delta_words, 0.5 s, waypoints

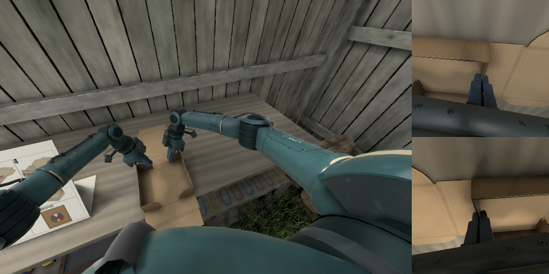R -168 537 433, -31 93 -20, 56 1 -83, 2. L -253 537 398, 37 92 9, -22 -1 97, 2. Base. Camera 1408, 0 69 73, 100 0 0

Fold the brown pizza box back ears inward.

R right 1 up 1 away 2 cw 1 open 40 L left 1 ccw 1 tipleft 1 open 40
